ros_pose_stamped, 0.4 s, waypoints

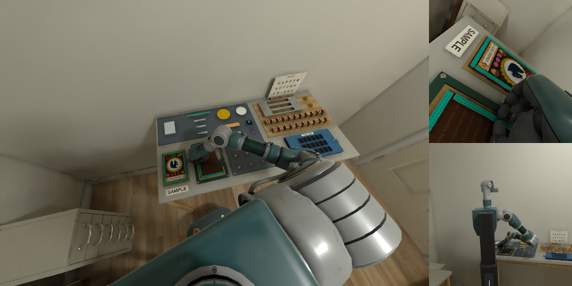R 386 -85 1, 2 5 -100, 32 95 5, 0, tips 17 35 106, 19 54 108, 7 44 67, -10 41 60, -21 40 54. Base. Head -28 60. Camera 110 -35 667, 44 -23 -87, -46 -89 0
pose: {position: {x: 0.3855, y: -0.0851, z: 0.0006}, orientation: {x: 0.163, y: 0.986, z: 0.027, w: 0.003}}
gripper: {position: 0.0000}
thumb: {thumb_x: 0.0174, thumb_y: 0.0347, thumb_z: 0.1062}
index: {index_x: 0.0189, index_y: 0.0537, index_z: 0.1076}
middle: {middle_x: 0.0069, middle_y: 0.0437, middle_z: 0.0671}
ring: {ring_x: -0.0097, ring_y: 0.0410, ring_z: 0.0600}
little: {little_x: -0.0212, little_y: 0.0404, little_z: 0.0543}
base: {forward: 0.0000, left: 0.0000, turn_left: 0.000}
head: {pan: -0.482, tilt: 1.055}

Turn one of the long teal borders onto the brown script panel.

pose: {position: {x: 0.3850, y: -0.0860, z: 0.0074}, orientation: {x: 0.163, y: 0.986, z: 0.023, w: 0.003}}
gripper: {position: 0.0070}
thumb: {thumb_x: 0.0174, thumb_y: 0.0288, thumb_z: 0.1072}
index: {index_x: 0.0179, index_y: 0.0623, index_z: 0.1076}
middle: {middle_x: 0.0069, middle_y: 0.0437, middle_z: 0.0691}
ring: {ring_x: -0.0097, ring_y: 0.0410, ring_z: 0.0620}
little: {little_x: -0.0212, little_y: 0.0404, little_z: 0.0563}
base: {forward: 0.0000, left: -0.0001, turn_left: 0.000}
